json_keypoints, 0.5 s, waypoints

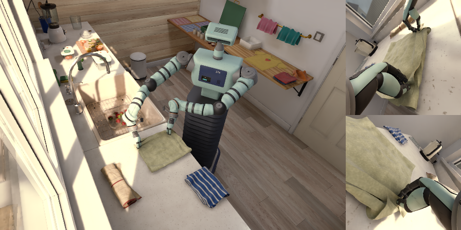R 632 -284 923, 0 0 -100, 67 74 0, 0, tips 14 37 102, 18 48 105, 4 47 104. L 437 -153 923, 0 0 -100, -98 -22 0, 0, tips 14 -36 102, 18 -48 104, 3 -45 103. Base. Camera 1442 237 2063, -70 -26 -67, -39 92 6
{"right": {"points": [632.2, -284.3, 1043.2, 625.4, -291.7, 923.2, 638.8, -276.9, 923.2], "thumb": [14.1, 36.6, 102.3], "index": [18.4, 48.0, 104.8], "middle": [3.9, 47.1, 104.2]}, "left": {"points": [436.2, -152.6, 1042.9, 427.0, -155.0, 922.9, 446.5, -150.6, 923.0], "thumb": [14.1, -36.1, 101.9], "index": [17.8, -47.5, 104.3], "middle": [3.4, -45.3, 103.1]}, "base": [0.0, 0.0, 0.000]}

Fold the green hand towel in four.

{"right": {"points": [636.7, -279.3, 1073.5, 633.8, -281.8, 953.2, 647.4, -267.2, 954.2], "thumb": [15.1, 50.8, 96.3], "index": [16.7, 36.0, 99.9], "middle": [3.9, 42.1, 102.2]}, "left": {"points": [439.8, -142.4, 1072.6, 434.3, -143.9, 952.3, 453.8, -139.5, 953.0], "thumb": [14.9, -48.1, 96.6], "index": [17.0, -36.6, 100.0], "middle": [3.5, -43.6, 102.4]}}
